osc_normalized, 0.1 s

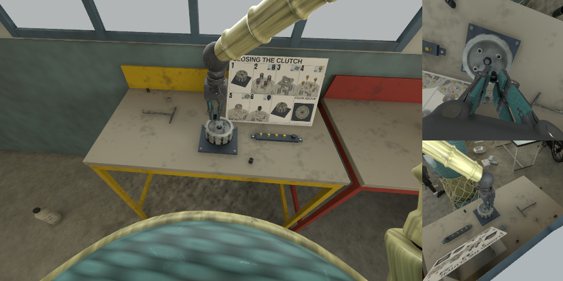R 674 81 140, 0 0 -100, -7 100 0, 16. Base. Camera 126 12 637, 63 10 -77, 16 -99 0

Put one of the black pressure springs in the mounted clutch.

[0.001, 0.004, -0.011, 0.000, 0.000, 0.000, 0.87, 0.000, 0.000, 0.000]
